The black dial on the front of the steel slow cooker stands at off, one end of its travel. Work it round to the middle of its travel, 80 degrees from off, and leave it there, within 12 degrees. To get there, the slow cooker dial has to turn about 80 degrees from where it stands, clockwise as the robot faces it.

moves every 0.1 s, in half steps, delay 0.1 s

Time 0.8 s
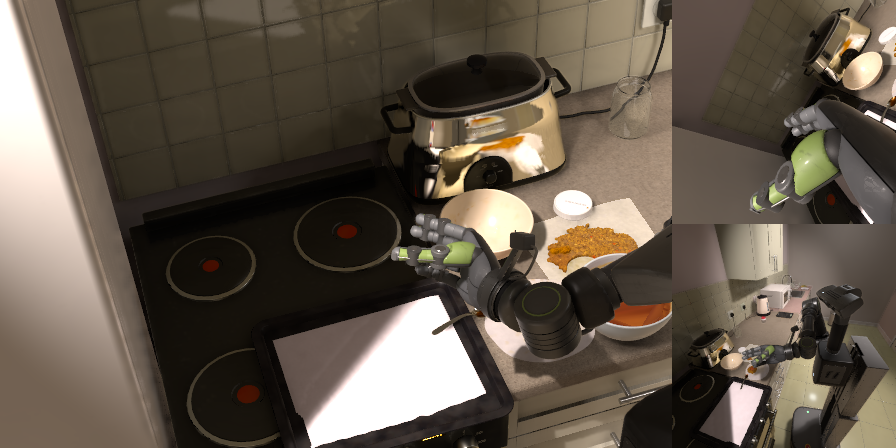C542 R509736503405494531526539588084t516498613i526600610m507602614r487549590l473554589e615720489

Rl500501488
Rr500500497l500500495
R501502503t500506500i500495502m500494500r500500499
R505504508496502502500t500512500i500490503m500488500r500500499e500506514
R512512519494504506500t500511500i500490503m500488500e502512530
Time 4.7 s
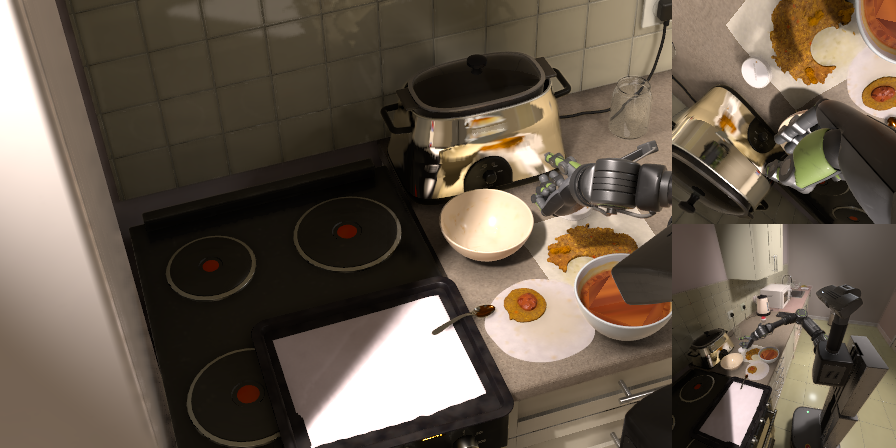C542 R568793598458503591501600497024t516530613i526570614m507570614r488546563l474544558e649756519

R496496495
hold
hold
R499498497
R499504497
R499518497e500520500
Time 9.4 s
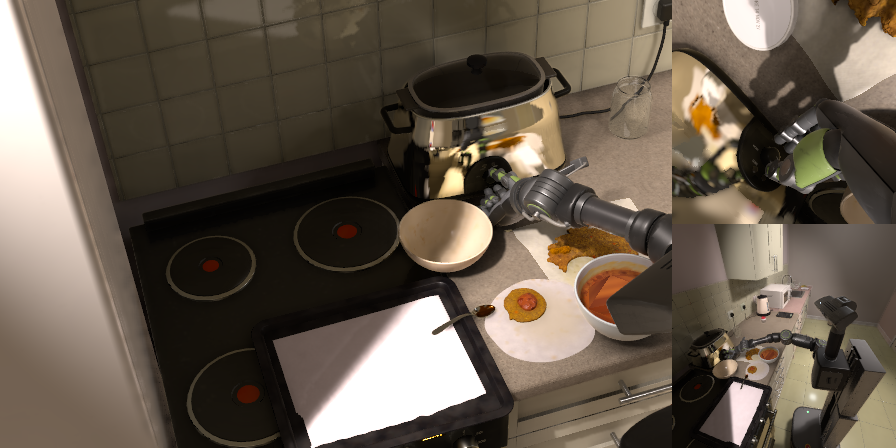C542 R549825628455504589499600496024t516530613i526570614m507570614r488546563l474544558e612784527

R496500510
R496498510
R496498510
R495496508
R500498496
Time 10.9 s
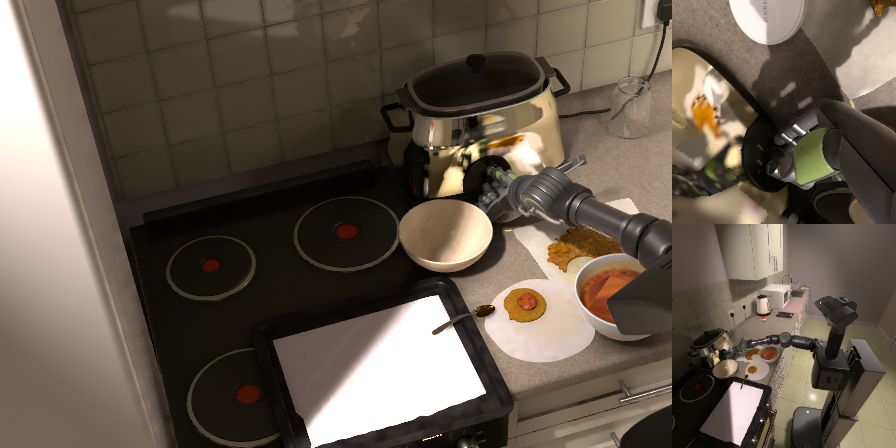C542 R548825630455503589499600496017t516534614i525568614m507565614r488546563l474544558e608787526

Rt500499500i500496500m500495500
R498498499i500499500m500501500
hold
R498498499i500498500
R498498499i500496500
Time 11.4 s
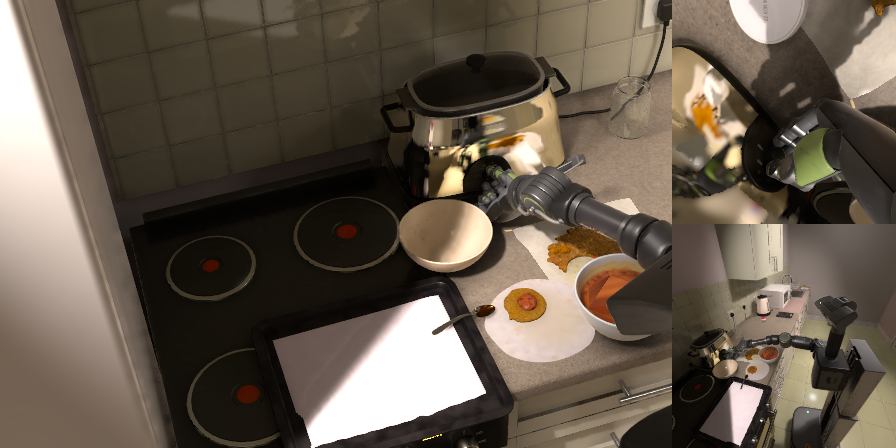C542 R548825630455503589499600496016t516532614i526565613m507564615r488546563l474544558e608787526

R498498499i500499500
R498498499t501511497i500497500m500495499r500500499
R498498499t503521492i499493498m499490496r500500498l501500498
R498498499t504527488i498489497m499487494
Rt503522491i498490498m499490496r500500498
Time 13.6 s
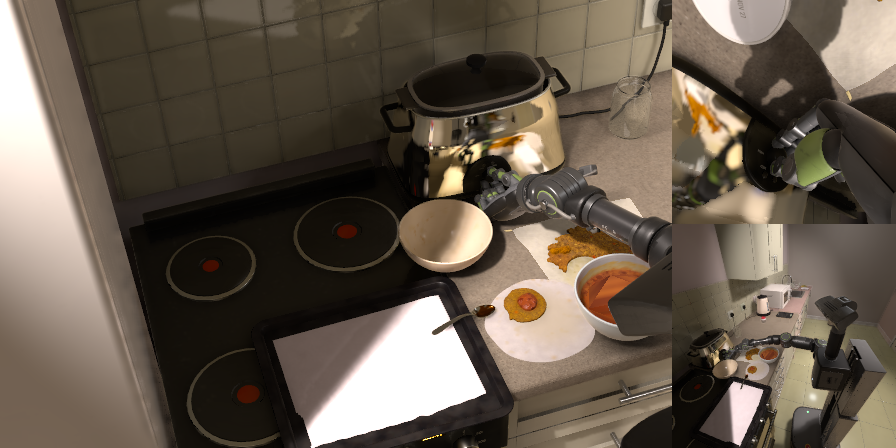C542 R548826631457498590472595489010t512535613i526561612m506563614r488547556l474545551e612790527

R496500500490502539500
R496500500490504539500
R496500500490504539500
R497500501490502541500
R497500501490502539500
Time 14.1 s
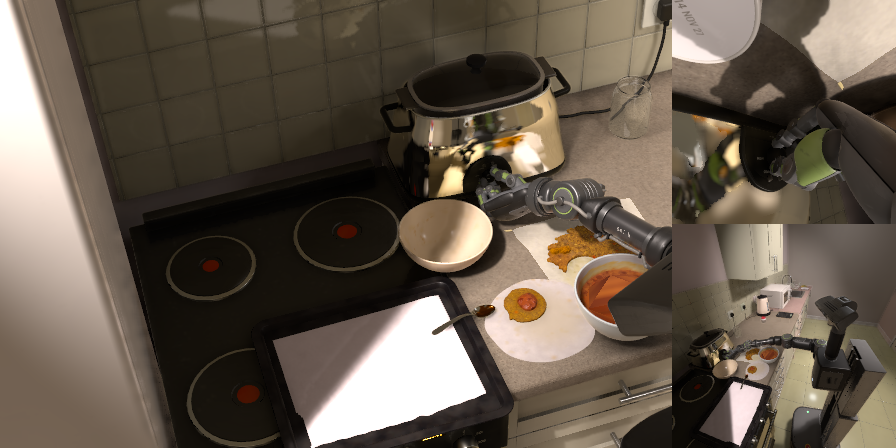C542 R548826631461493592443580482010t513535613i526561612m505561614r488548555l474546551e617795528

R498498499492502531500
R498498499495502523500
Rt511530485m501487494
hold
hold
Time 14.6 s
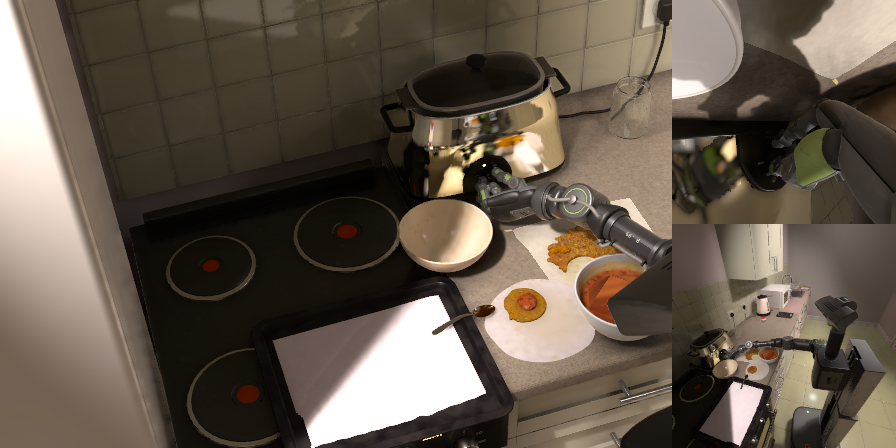C542 R548826631463490592428566479010t514535613i526561612m506562614r488548555l474546551e619801527

hold
Rt508527487m499488494
R501500498t504513496i499495499m499494498
R502500497t500499500i500501500m500501500
R503498492
R501496487502500494500t500499500i500502501m501502500
R502496485504500486500t500499500i500502501m500502500
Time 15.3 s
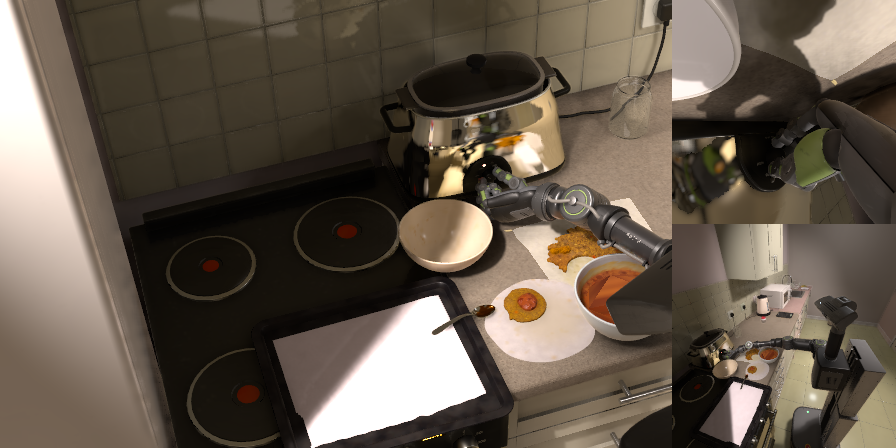C542 R548826630463490593428566479014t514533613i527562613m507564614r488548555l474546551e620801527

R501496487506498475500t500496500i500504501m500503500
R500496493508498469500t501495500i499508501m500506500r500498502l500499503
R500496496510498466500t501497500i499507501r500499502
R499498497511498464500t501499500r500499505l500499505
R499498497509498463500t501500500i500501500
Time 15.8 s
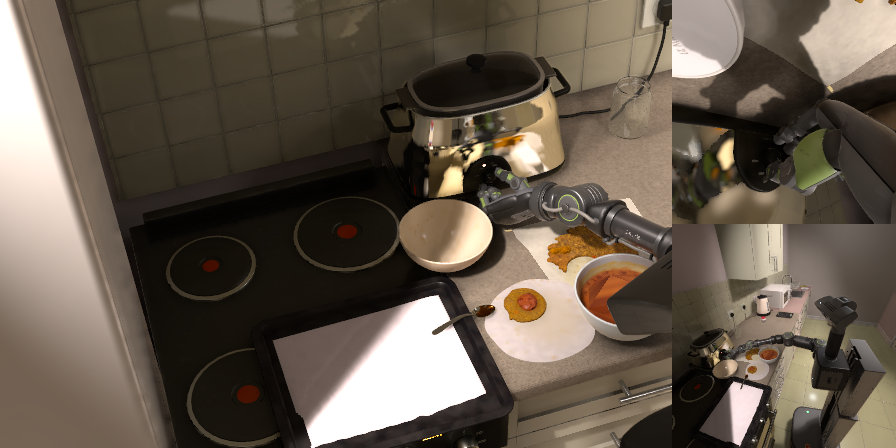C542 R549826628461493592443580482024t515529613i526570614m507569614r488547557l474545553e622793528

R499496497509498463500
R499496497509498463500r500500504l500500502
R499498497510498466500
R499498497510498466500
R499498497511498464500
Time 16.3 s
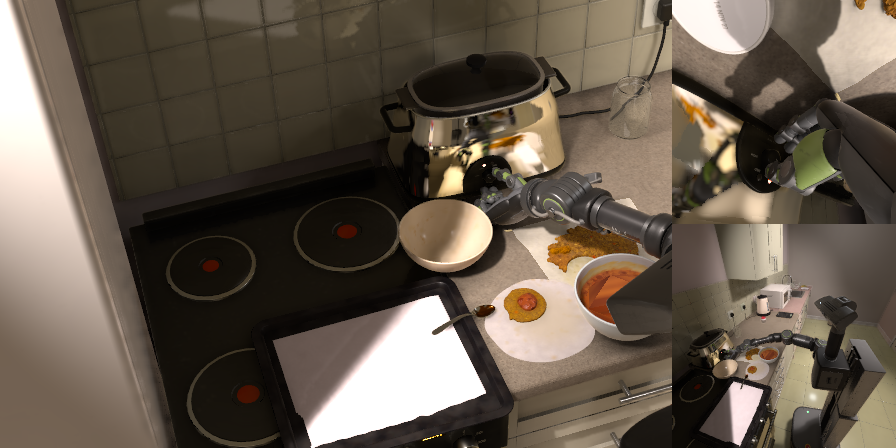C542 R549826628457498590471595489025t516529613i526571614m507570614r488546563l474544557e617787528

R499496497509498463500
R498498496508498465500
R499496497508498469500
R499496497507498474500
R499496497505500484500
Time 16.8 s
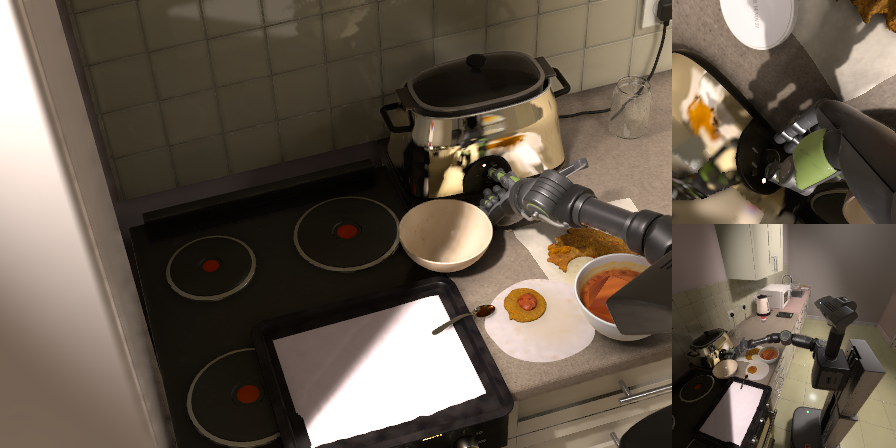C542 R549826628456504589501600496025t516529613i526571614m507570614r488547564l474544557e611784527

hold
hold
hold
Rt500501500i500502500m500499500
R499500494t501506499i499500500m500497499r500500499
R499500497t500501500m500499500r500499500
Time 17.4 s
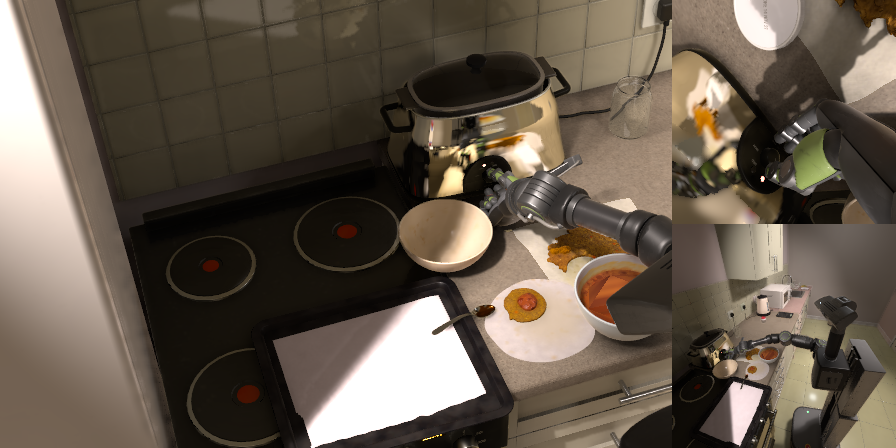C542 R548826628456505590508600498025t516530613i526571614m507570614r488547564l474544557e609784526

R498498503t500502499i500501500m500499499
R496498507t501508498i500498500m500496499r500500499l500500499
R495498508t500499500i500502500m500501500r500501500l500500501
R495498508t500503499i500499500m500498500r500500499l500499500
R499498497t499495502m500503501r500500501l500500501
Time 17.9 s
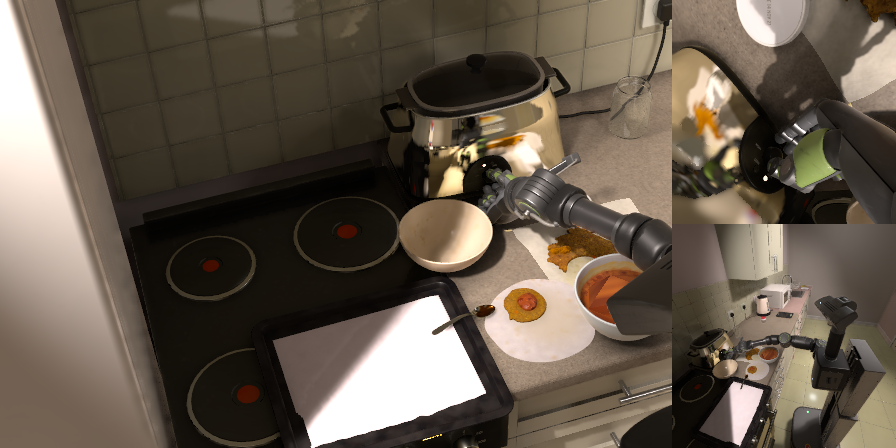C542 R548826630456505590508600498019t517534612i525571614m507568614r488546563l474544558e606786526

Rt500495502
hold
Rt500499500
hold
hold
Rt500503500i500498500m500498500
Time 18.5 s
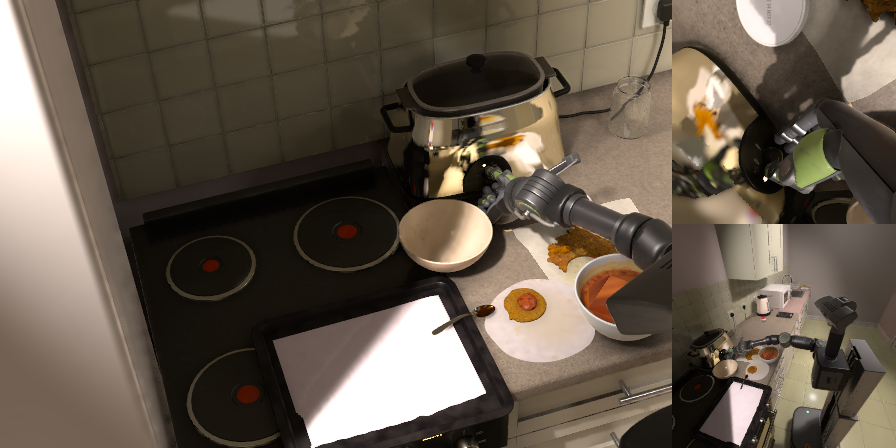C542 R548826630456505590508600498024t516530614i525570614m507570614r488546564l474544558e606786526

Rt500506500i500495499m500495500
hold
Rm500495500
R499500497t500500499m500495500
Ri500501501m500495500
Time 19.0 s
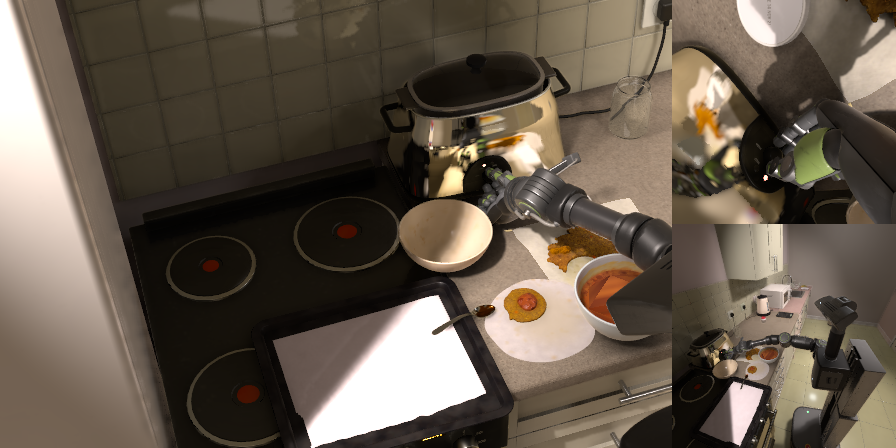C542 R548826630456505590508600498015t516533614i525565613m507564614r488546564l474544558e606786526

Rm500494500
Rt500501500m500494500
Rt500501500i500499500m500499500
R500498500
Ri500497500
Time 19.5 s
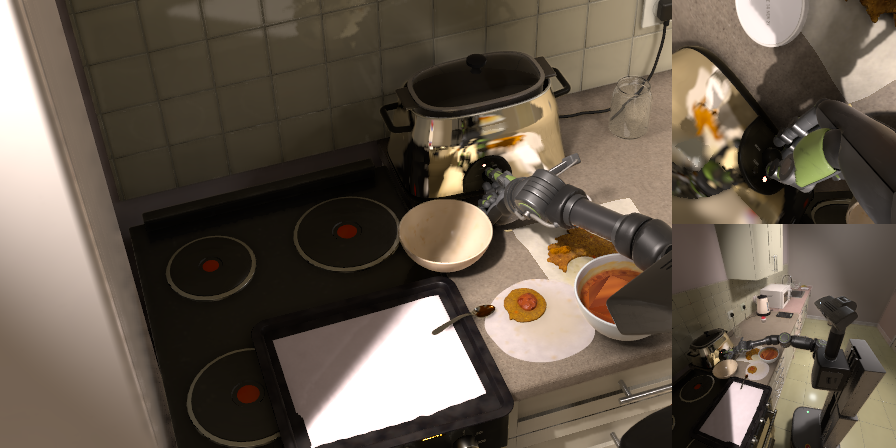C542 R548826630456505590508600498015t516531614i525566613m507559615r488546564l474544558e606786526

Ri500496499
R498498499
hold
R497498501
hold
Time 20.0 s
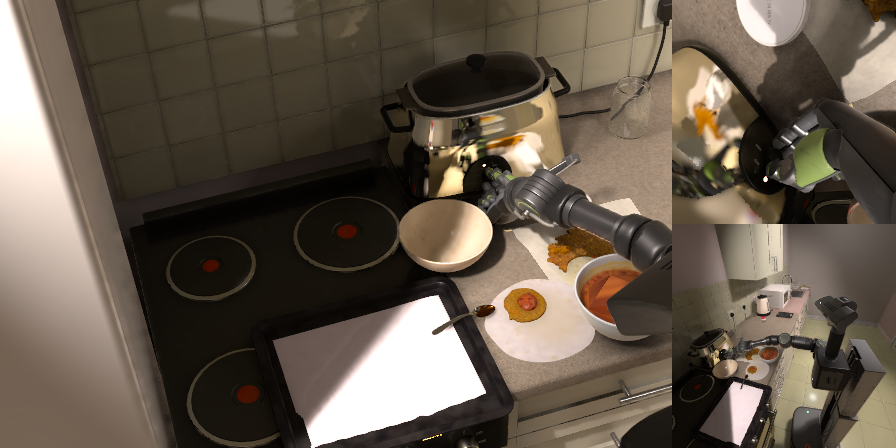C542 R548826630456505590508600498013t516531614i525562612m507560615r488546564l474544558e606787526

Rt500502500i500504501m500498500
Rt502513496i499500500m499494497r500500499l500500499
R500498500t503524491i499493499m499488495r500500497l500500498
Rt505533484i499486496m498484491
Rl501500498
R502500501m497483491r500500498l501500498
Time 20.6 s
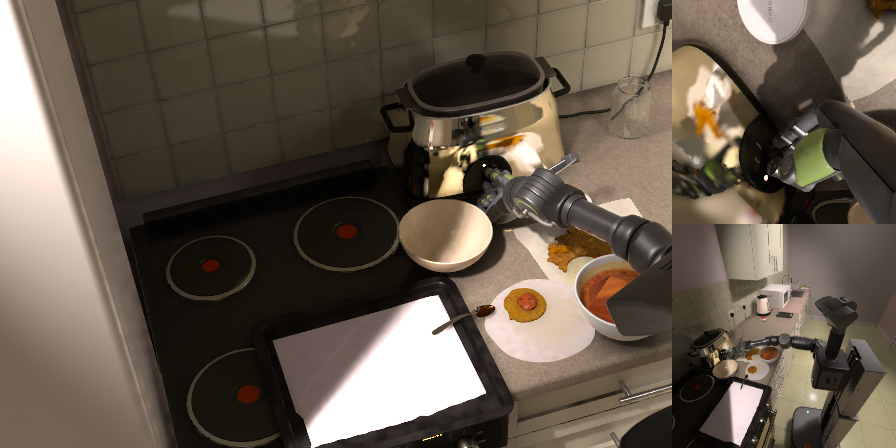C542 R548826630456505589508600498010t516534613i525562613m508559615r488546561l474544557e605787525

Rr500500498
Rr500500498l500500498
R502500504
R502500504501500498500m497483491r500500498l500500498
hold
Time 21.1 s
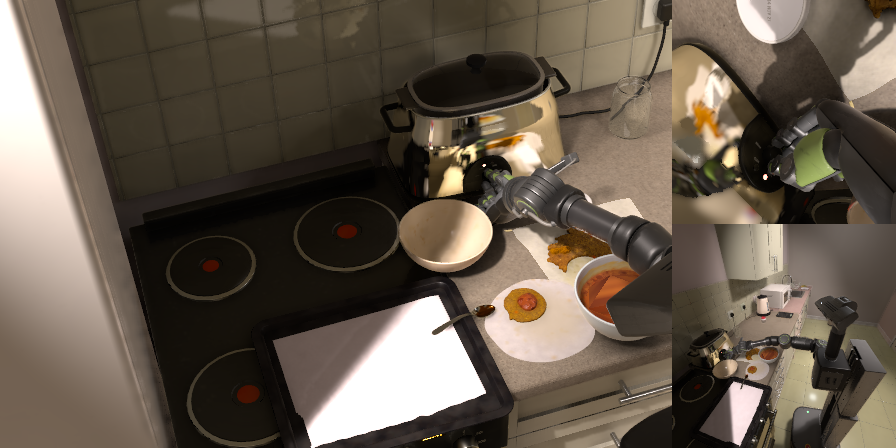C542 R547826630456505589507600498009t516535613i527562613m508559614r488546559l475544554e604788525

hold
R503500502i497487496m498485492r500501498l500500499
hold
hold
Rt505523489m498490495r500501499l500501499
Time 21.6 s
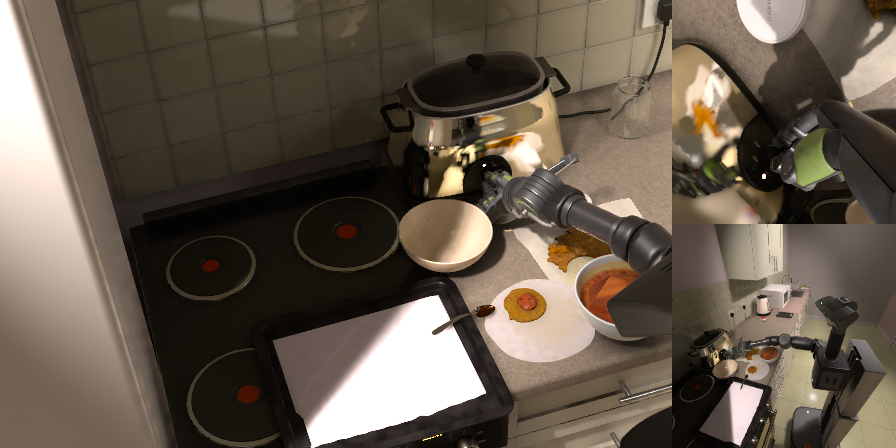C542 R547826630455505589508600499000t515542610i526561612m507552612r488547556l474544552e605787525

Rt504519493i498491497m499494498
R500498500500500504500t503514495i499494498m499496498l500501500
R499498502497502512500t502507498i499497499m499498500r500500501l500500501
R501498503493502522500r500499502l500500502
R501500503492502531500t502508497i500499500m499496498r500499502l500499502
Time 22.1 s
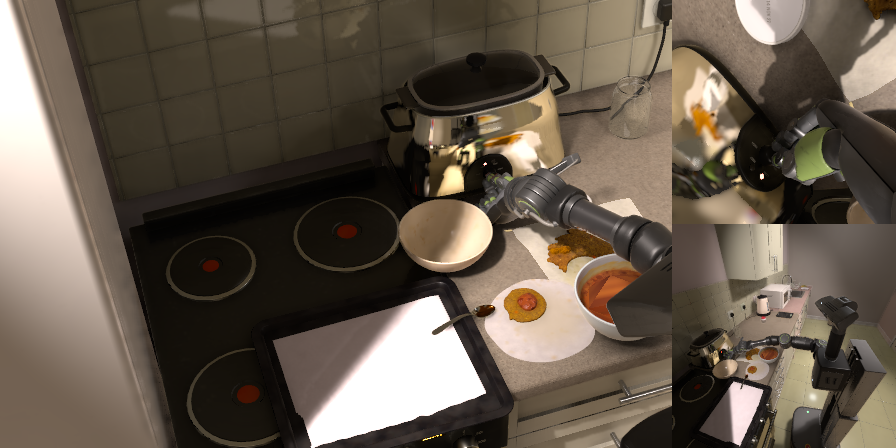C542 R548826630456504590503600497000t516543611i525557611m507552613r488548556l474545552e606787526

R501500503491502537500t502509497i500498500r500499502
R500500500491502537500t502510496m499495497
R500500500489502536500t503511495i499498499
R499500502488502537500t503512495m499494497
R499500502490502539500t503513494i499498499
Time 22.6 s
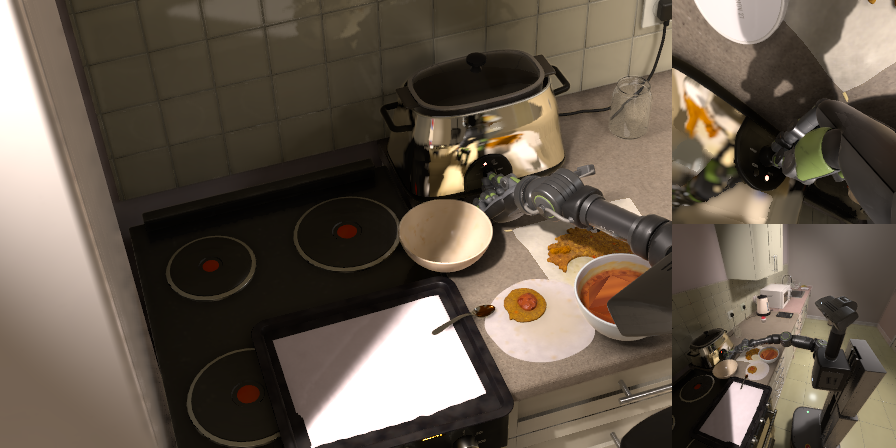C542 R548826630457499590476597490000t516544611i525556611m506552613r488547558l474544553e613788527

R499500502490504539500t503514494i500497499m500493497r500501499
R500500500491504537500t504515493i500496499m500493496l500501499
R500500500491502537500t504516493m499492496
R502502504490502539500t503517492i499496499
R501502503488502537500t504518491i499495498m498492495r500500499
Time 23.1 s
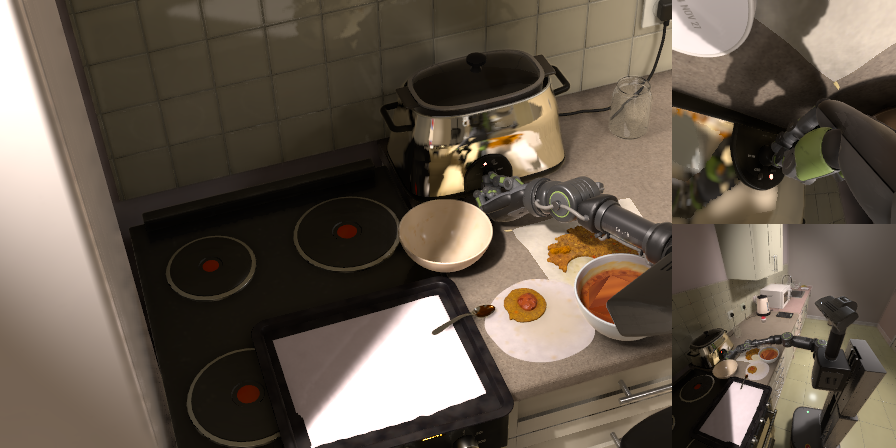C542 R548825630461493592447583483000t516544611i525555611m507551613r488547557l474545553e618793528

R502502501491502532500t504518491m500491495
R500502500494502525500t505519490i499494498l500500499
R502502501496502514500t505520490m499491495
Rt505521489i499493497m500490494r500500499
R499502502499500502500t505522488
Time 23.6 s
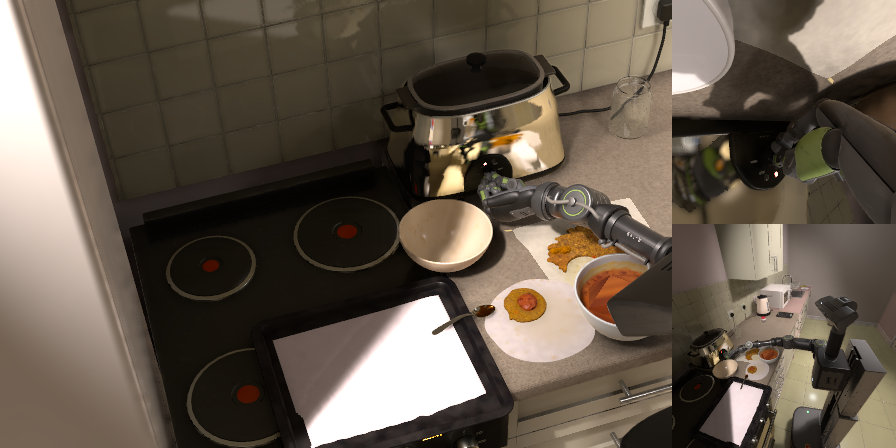C542 R548825630464490593428567479000t515545610i525555611m505550613r488547557l474545552e620800527

Ri498492497m499489494
Rt505523487i498492497
Rt505521489i498493497m499491494
R499500497t503511495i500499500m500500498r500500501l500500501
R500500496502500497500t501495501i501509502m501515503r500500503l500500503
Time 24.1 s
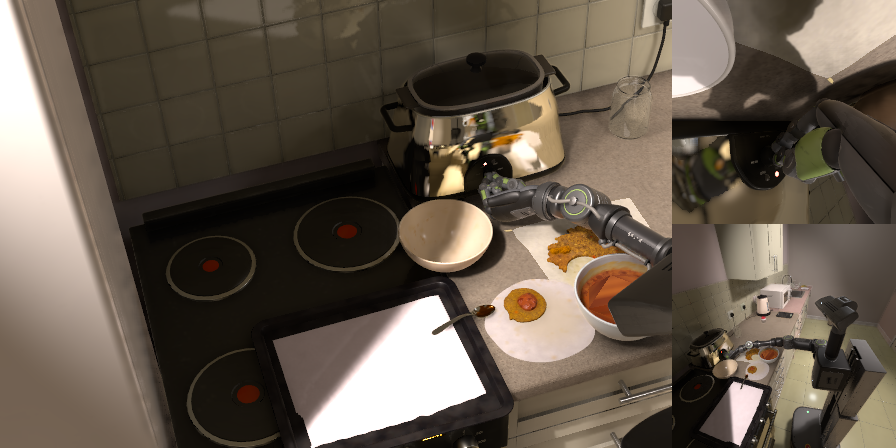C542 R548825630464490593428566479000t516545610i525556611m506550613r488547556l474545552e620800527

R500502496504500486500t500484504i501514503m501518502r500499507l500499506
R499498497506498475500t499482504m500514501
R499496497508496469500m500511500
R500496496510496466500m500505500r500500502
R502498497511498464500t500498500
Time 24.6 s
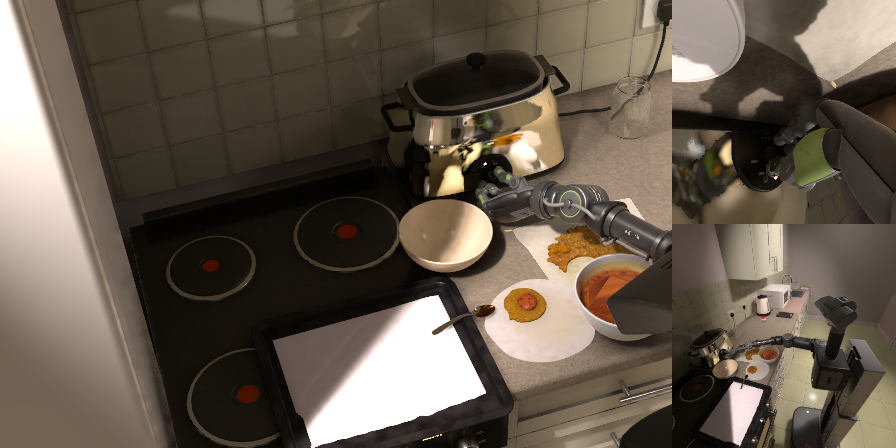C542 R548826630462492592438576481021t516531614i525568614m507568614r488546563l474544557e621796528

R501498498512498463500
R501498498510498461500
R501498498509496463500
R502496497509496463500
R502496497510498466500
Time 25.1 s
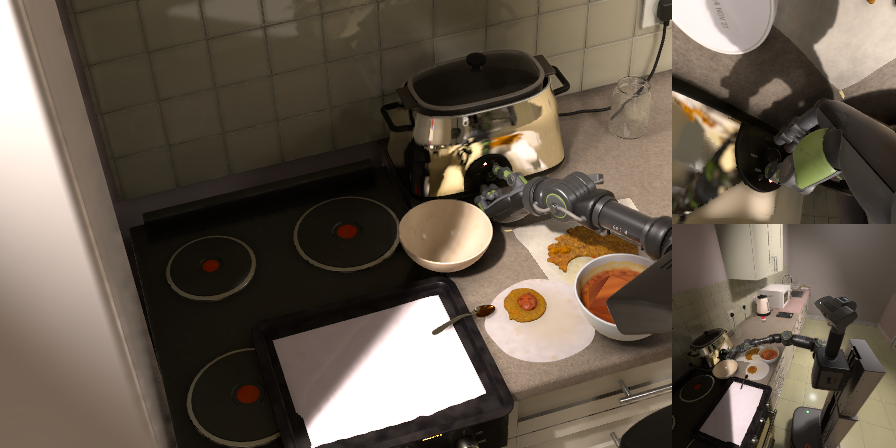C542 R549826630457497590466593487025t516529613i525569614m507571614r488546564l474544558e617789528

R502496497510498469500
R499498497506498475500
R499498497504500486500
hold
hold
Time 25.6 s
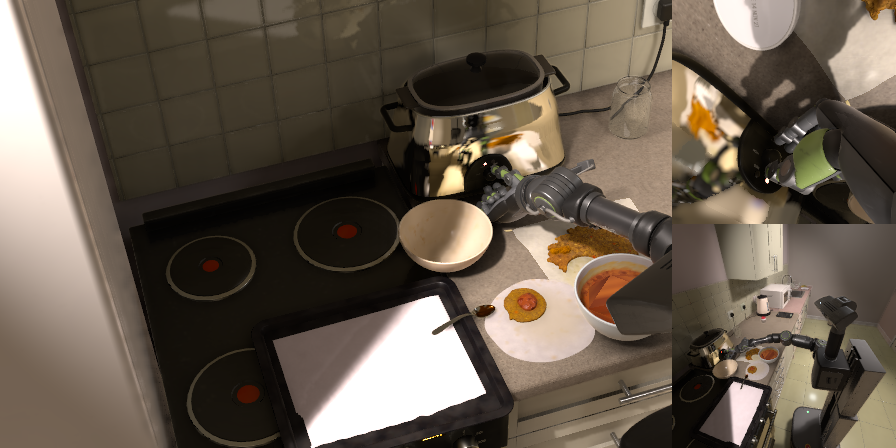C542 R549826630455501590489599493025t516529613i525569614m507571614r488546564l474544558e613786527

R499498497
hold
R498498496504500490500i500502500
R495496497510502480500
R494494501509504482500
R495496504505502492500
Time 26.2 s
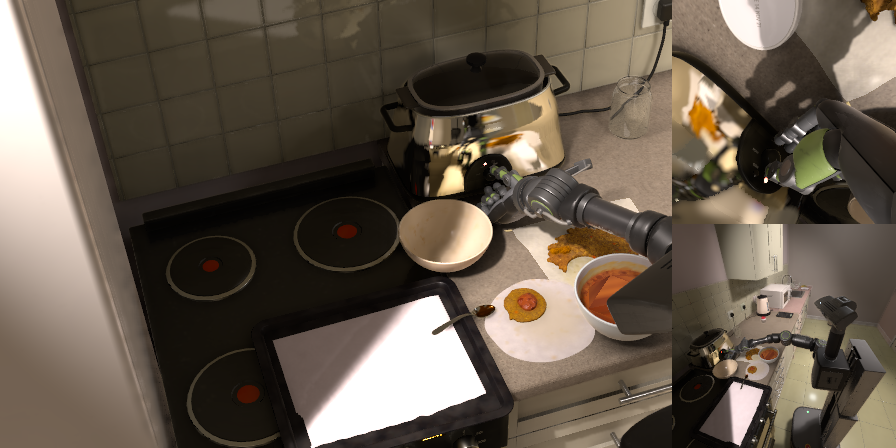C542 R549826630456501590495600496024t516529613i525568614m507571614r488546564l474544558e611785527

R497498508
R496498510
R496500510
R496498507
R499498497i501504500
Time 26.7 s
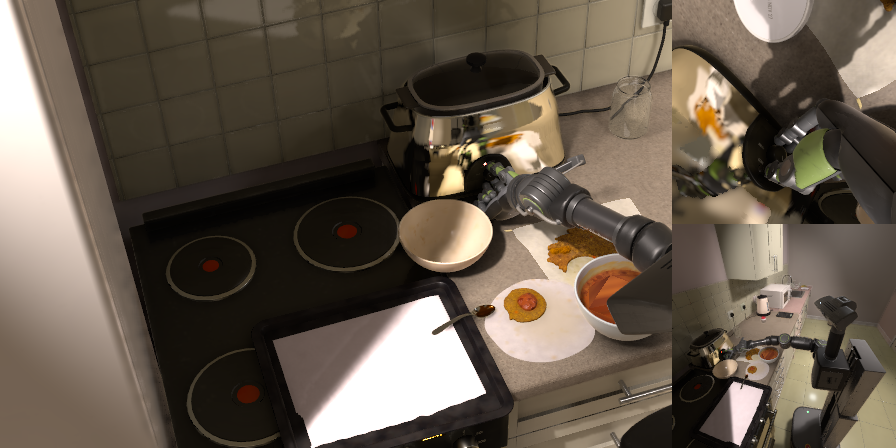C542 R548826632457501590499600498024t516529613i525567613m507571614r488546564l474544558e604789525

Ri501505501
hold
hold
hold
Ri500503500
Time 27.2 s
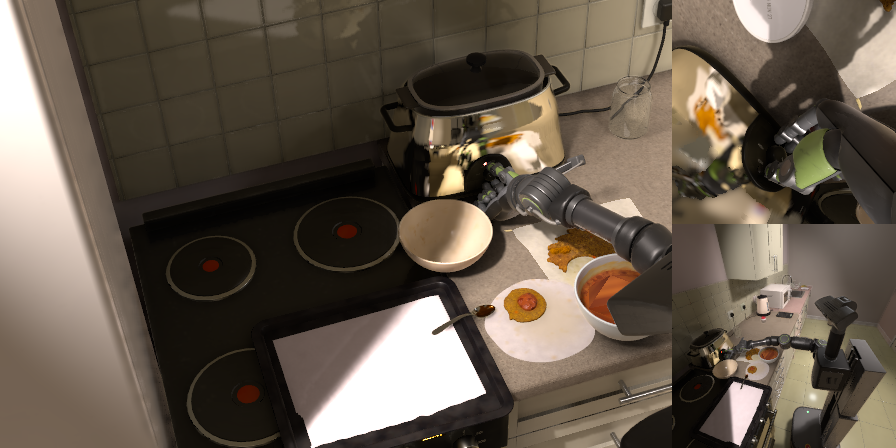C542 R548825632457501590499600498025t516529613i526570614m507571614r488546564l474544558e605789526

Rt500502500m500499500
Rt500506500i500499500m500496500
Ri500501500
Rt500506500i501500500m500495500
Rt500501500i500499500m500495500
Ri500500501m500495500
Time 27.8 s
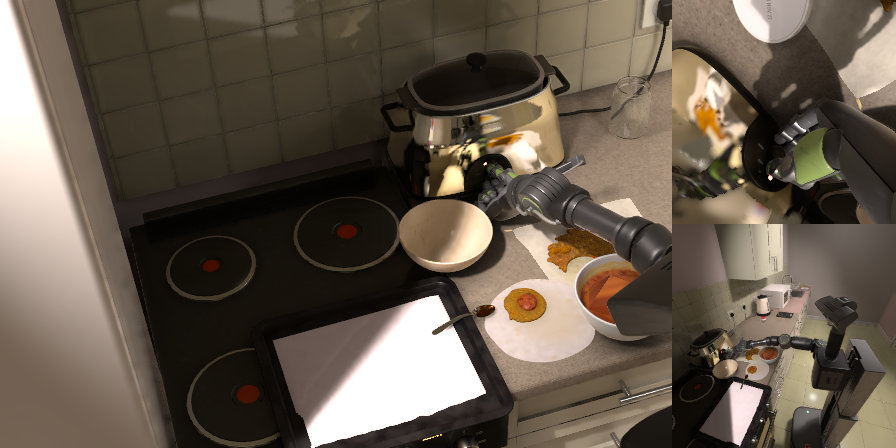C542 R548825632457501590499600498019t516534614i526570614m507566614r488546564l474544558e605789526

Rm500495500
Ri500497500m500501500
R497498501i500495499
Ri500495499
Ri500497500
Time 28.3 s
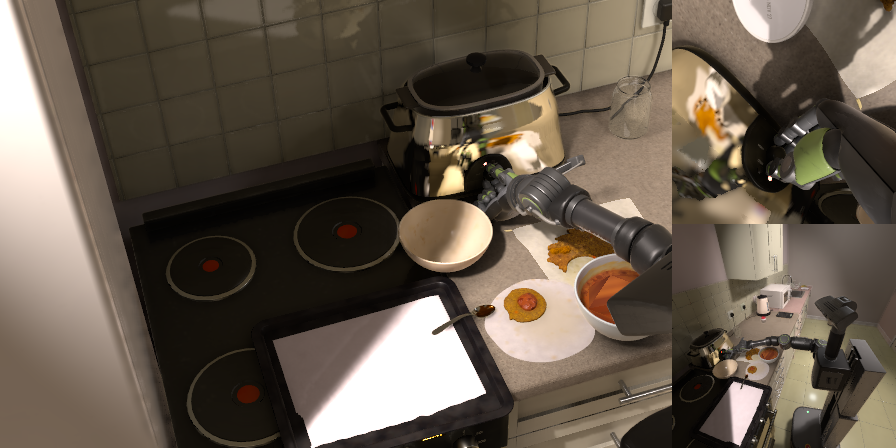C542 R548826632457501590499600498017t516532614i525567613m507565614r488546564l474544558e605789525

R500498500i500502501
Rt501512496i500501500m500495498r500500499
Rt503523491i499494499m499490496r500500498l500500498
Rt505532484i498488497m499485493
R499500502r500500498l501500498
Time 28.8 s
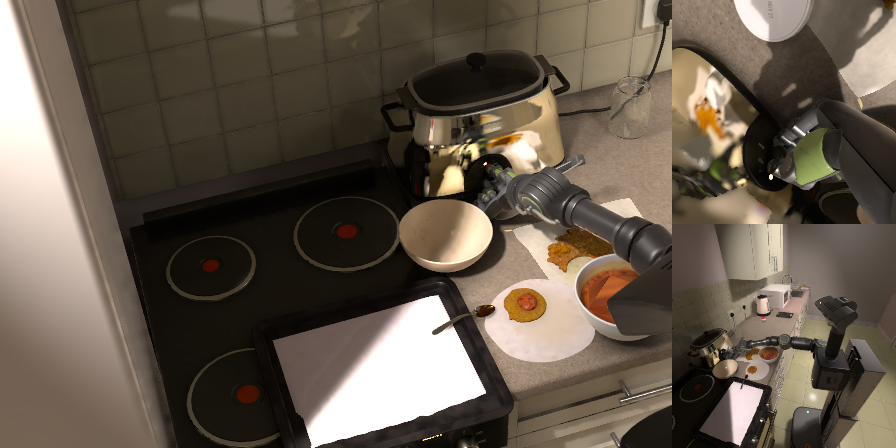C542 R548825632457501590499600498013t516535613i525565613m507563614r488546562l474544557e605789525

Rt505532485i499487497m499485494r500500498l501500498
R500500500t505531485r500500498
Rr500500498l500500498
R499500502
Rm498484493r500500498l500500498
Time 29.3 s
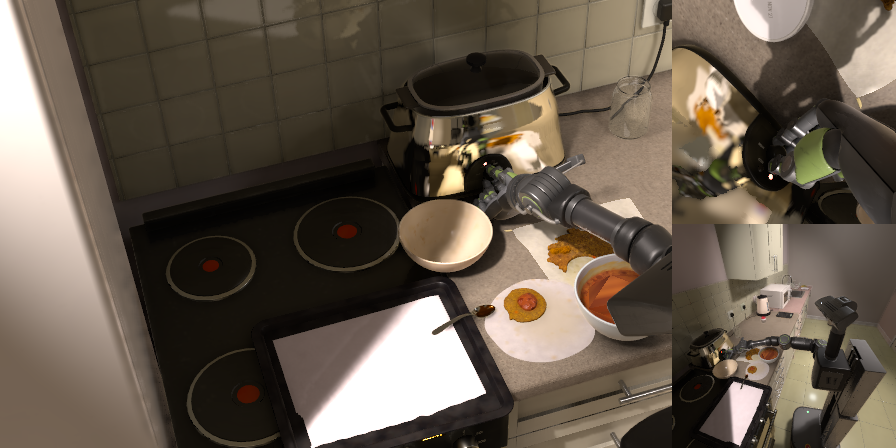C542 R548825632457501590499600498012t516536613i526564613m507563614r488546559l475544554e605789525

hold
hold
Rm502489494r500500498l500501499
hold
R499502502
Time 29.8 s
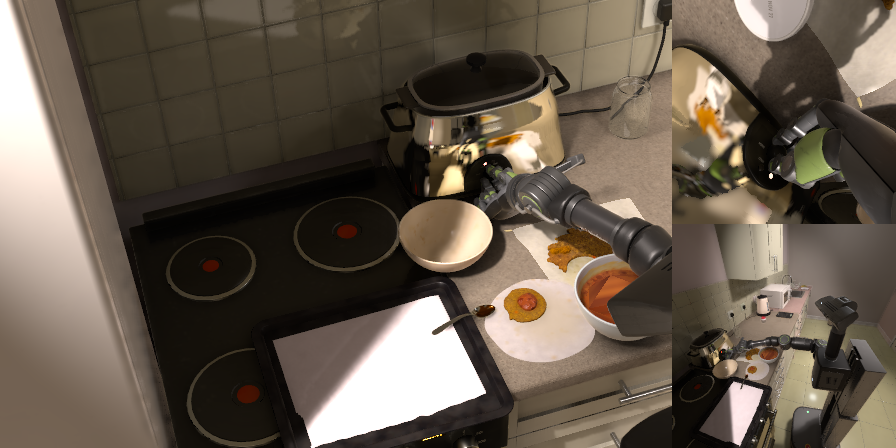C542 R548825632457501590498600498009t516537613i527565613m505560613r488547557l474545552e604789525

Ri497486496m501489495r500501499l500501499
hold
R502502504500502500500
R502502504498502506500
R503504502497502517500
R505504503493504526500
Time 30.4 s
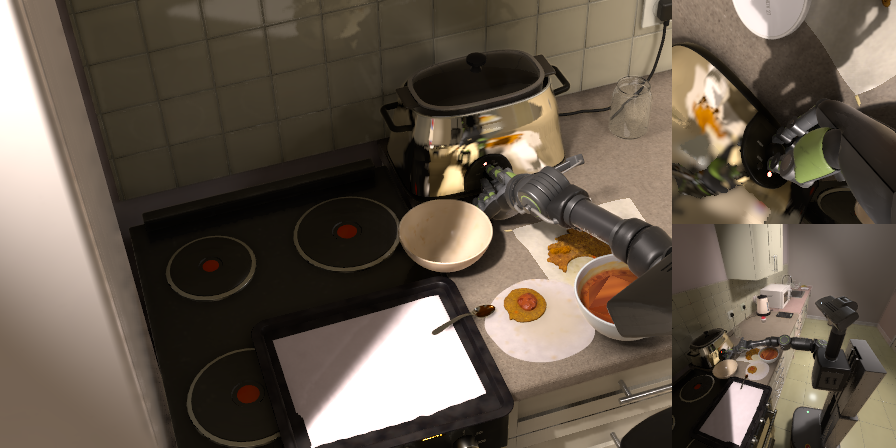C542 R548825632457501590497600498010t518537613i528566613m506560614r488547556l474546551e604789525

R504504505491504532500
R504502505489504536500
R505502503490504539500
R503502502490504539500
R502502504490506539500
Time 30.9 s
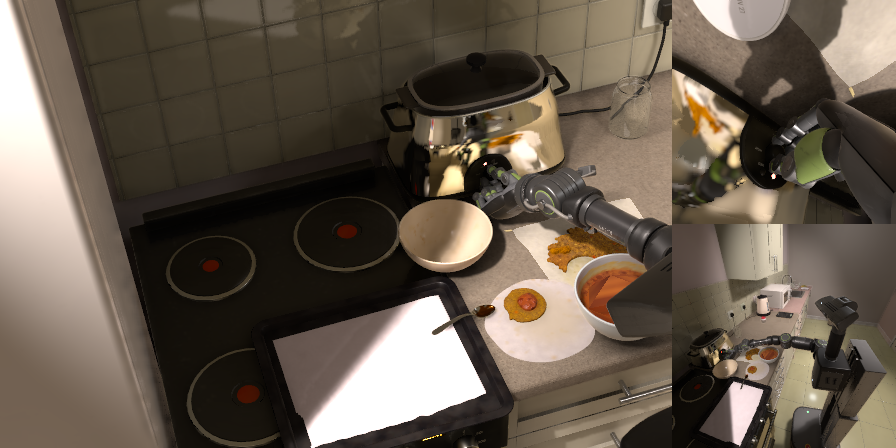C542 R548825632459496591467594489010t514537613i527564613m507562614r488547556l474546551e612791527

R502502504491506537500
R502500504491504537500t510530485r499501499
R502500504491504537500
R503500502490504539500t512530485
R502500504490506539500
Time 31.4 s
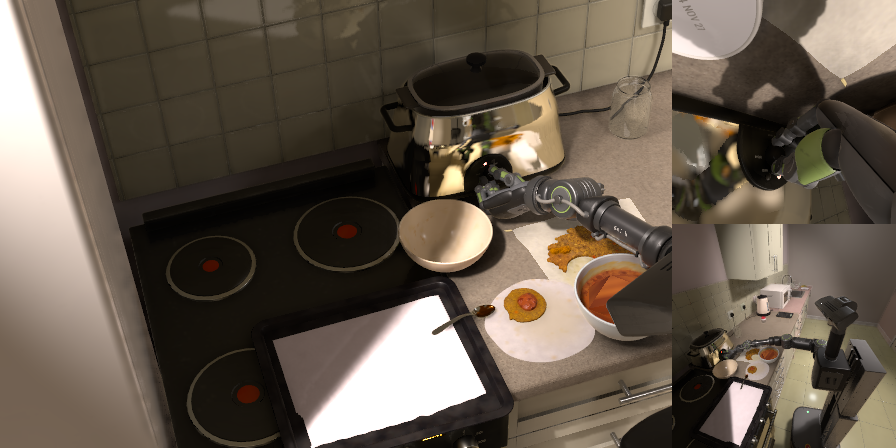C542 R548825632463493592443580483010t511537613i527563613m508562614r488548555l474546551e615795527

R504502505491506537500
R505502503493504529500t513531484m498486493
R505502503496504521500
hold
R505502503500502504500
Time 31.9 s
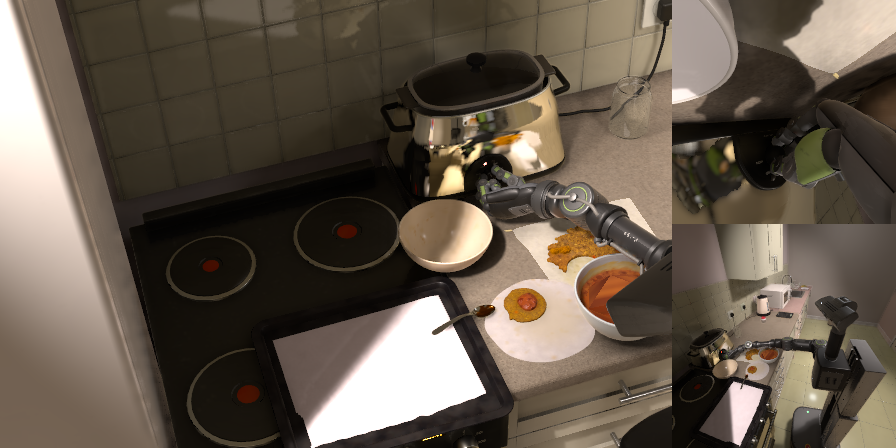C542 R548825632467490594423561479010t513537613i527563613m507562614r487548555l474546551e617801527

Ri496486496
hold
Rt512530485
hold
hold
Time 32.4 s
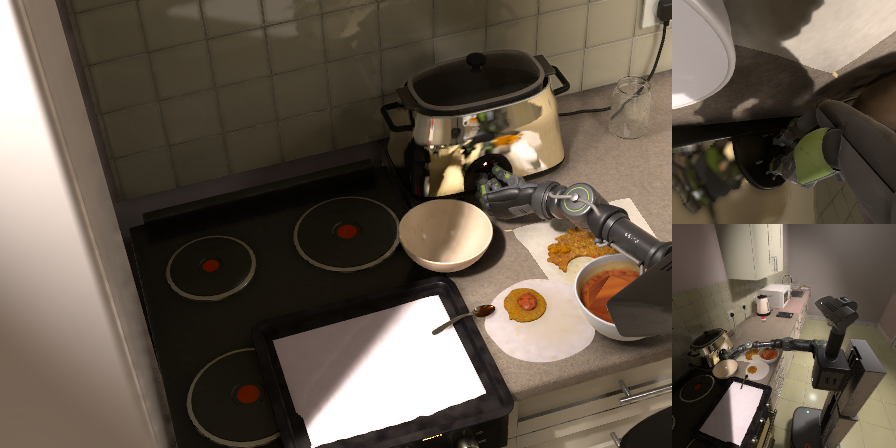C542 R548825632467490594422559479010t515537613i525565613m507561614r487548555l474546551e617802527

hold
Rm499489495
hold
hold
hold
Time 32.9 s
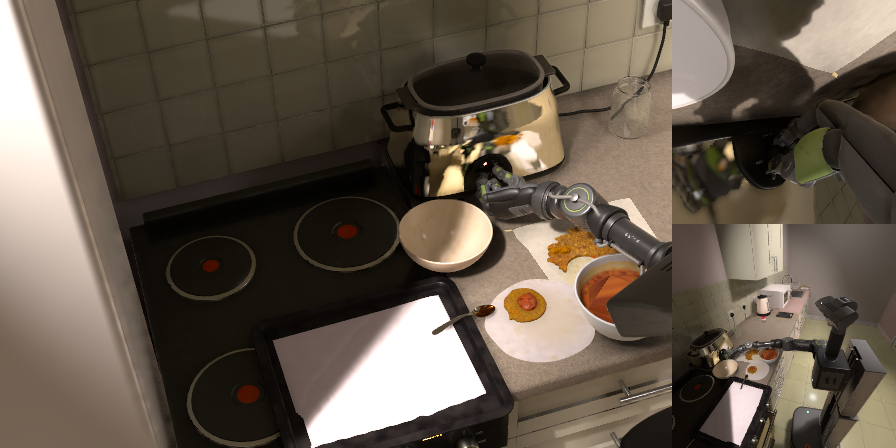C542 R548825632467490594422559479010t516536613i525565613m506560613r487548555l474546551e617802527

hold
hold
R504504505498502503500
R504504505492504509500
R505502503489506514500
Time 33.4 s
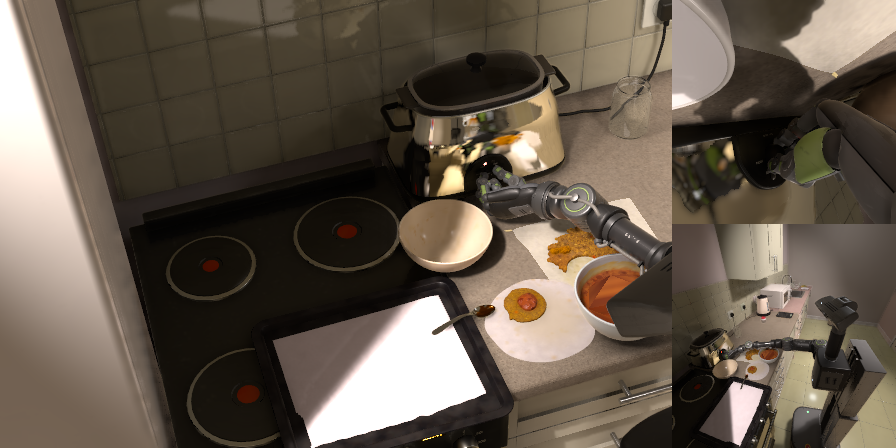C542 R548825632467490594422559479010t516536613i525565613m506559613r487548555l474546551e617802527

R505502503485506516500
R505502503486506515500
hold
hold
R505504503499502502500t507530485m500491496
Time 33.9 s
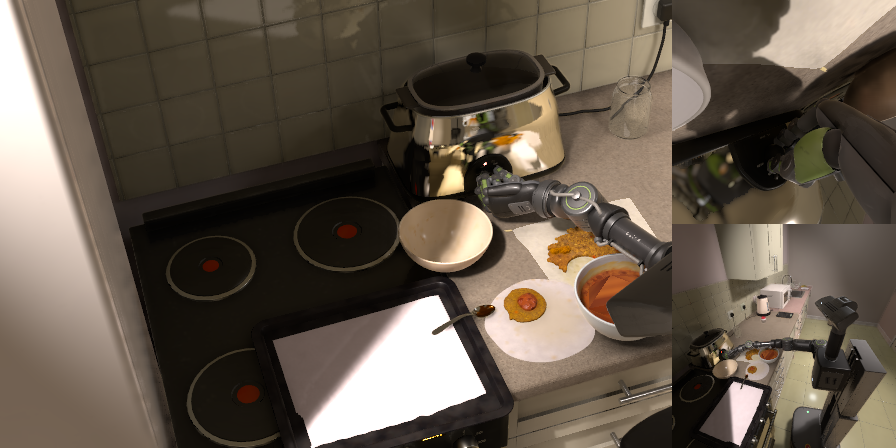C542 R548825632471496596416548477010t517536613i525565613m505559613r487548555l474546551e617802527

hold
Rt506526488i499487496m500493496
Rt503512496i500495499m500497499
Rt501500500i500501500m501500500
R506504499t501499500i499502500m500501500
R508502495t501498500i499502500m500502500
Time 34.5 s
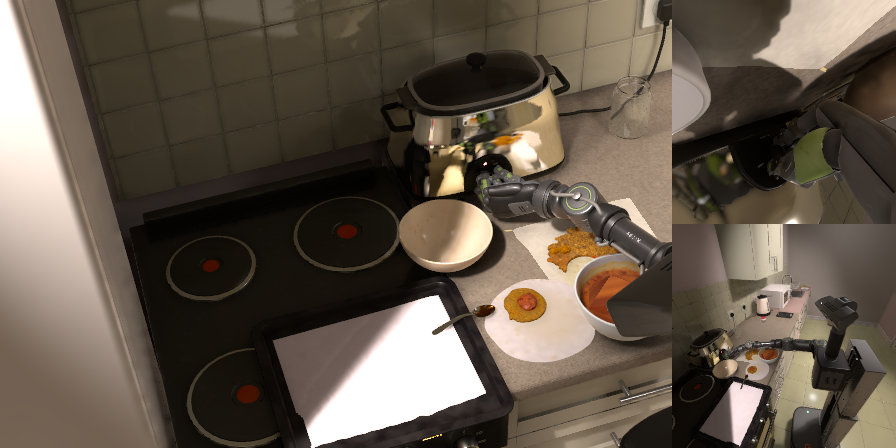C542 R548825632471496596415547477012t516535614i525566613m505560613r487548555l474546551e617802527

R509498489t501498500i500503501m500503500
R510490480t501496500i500506501m500505500
R507482478497500498500t500496500i501507501m501508500r500500503l500499501
R502474482493498496500i501503501r500498505l500498504
R500456486489498491500i501500500r500498506l500499503
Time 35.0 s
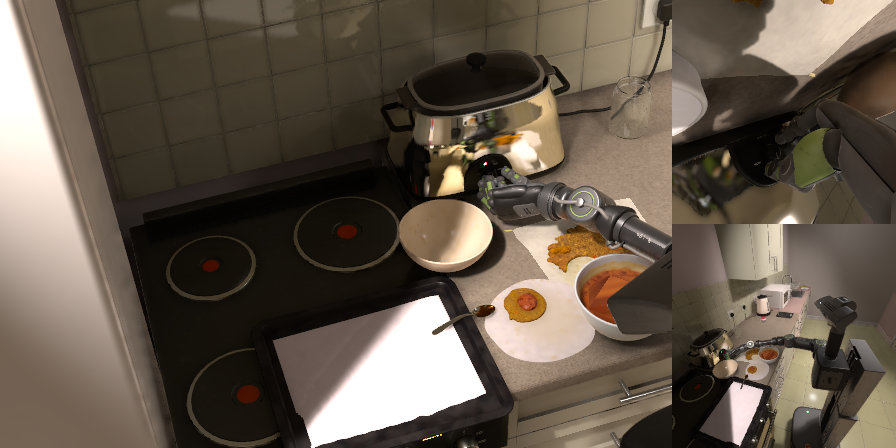C542 R550823629472498596415548476023t517530614i525572614m505568614r488548557l474545551e625800527

R502442482482498487500m501501501r500499503l500499505
R500432474476498482500r500501502
R495434466472498480500m501500500r500500502l500500503
R482452453471496479500r500500502l500500502
R470474443469496478500r500499502
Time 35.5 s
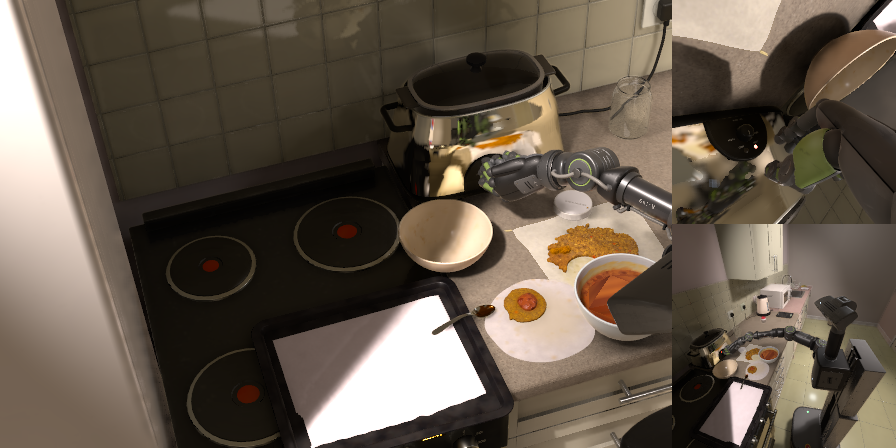C542 R550810623471519594423553466024t517530613i525569614m507570614r488547562l474544557e627784528

R461492435467498477500
R457500433469498478500
R457506430469496478500
R457512433471496479500
R470526450479498484500
